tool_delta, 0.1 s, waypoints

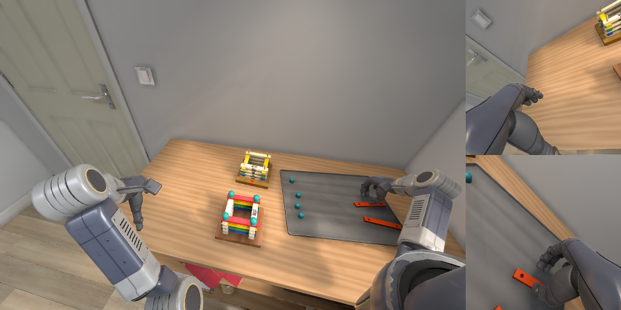R 535 578 434, 0 100 0, 0 0 100, 24, tips 15 28 124, 24 67 126, 7 66 125, -10 40 66, -21 40 59. L -244 423 289, 0 100 0, 13 0 -99, 96, tips 15 12 123, 21 -106 124, 4 -106 125, -13 -107 122, -28 -104 102. Base. Camera 627, 0 64 77, 100 0 0

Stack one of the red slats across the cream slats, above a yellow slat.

R491496503500500499499t500500500i500500500m500500500r500500499l500500499 L500500500 B500499500
